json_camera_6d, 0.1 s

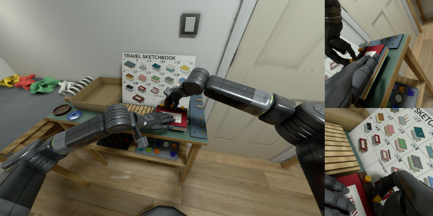R 52 -10 567, -3 73 69, -45 -62 64, 9, tips 12 35 123, 25 58 125, 6 60 125, -10 40 59, -21 40 53. L -25 117 499, 10 67 74, -77 52 -37, 30, tips 56 -104 75, 27 -143 96, 5 -153 102, -18 -145 98, -40 -123 85. Base. Head 4 33. Camera 1257, -1 -73 -68
{"right": {"position": [0.052, -0.010, 0.567], "rotation": [-0.893, 0.287, -0.346, -0.448, -0.624, 0.640], "gripper": 0.009, "thumb": [0.012, 0.035, 0.123], "index": [0.025, 0.058, 0.125], "middle": [0.006, 0.060, 0.125], "ring": [-0.010, 0.040, 0.059], "little": [-0.021, 0.040, 0.053]}, "left": {"position": [-0.025, 0.117, 0.499], "rotation": [0.626, 0.534, -0.568, -0.773, 0.517, -0.367], "gripper": 0.030, "thumb": [0.056, -0.104, 0.075], "index": [0.027, -0.143, 0.096], "middle": [0.005, -0.153, 0.102], "ring": [-0.018, -0.145, 0.098], "little": [-0.040, -0.123, 0.085]}, "base": [0.000, 0.000, 0.000], "head": [0.068, 0.571]}

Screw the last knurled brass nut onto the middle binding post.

{"right": {"position": [0.051, -0.011, 0.568], "rotation": [-0.999, -0.036, -0.003, 0.022, -0.687, 0.726], "gripper": 0.000, "thumb": [0.018, 0.053, 0.116], "index": [0.022, 0.048, 0.121], "middle": [0.006, 0.049, 0.120], "ring": [-0.010, 0.041, 0.057], "little": [-0.021, 0.040, 0.052]}, "left": {"position": [-0.027, 0.126, 0.504], "rotation": [0.628, 0.527, -0.573, -0.777, 0.473, -0.416], "gripper": 0.015, "thumb": [0.056, -0.104, 0.075], "index": [0.027, -0.143, 0.097], "middle": [0.006, -0.131, 0.120], "ring": [-0.018, -0.144, 0.098], "little": [-0.040, -0.122, 0.086]}, "base": [0.000, 0.000, 0.000], "head": [0.068, 0.572]}
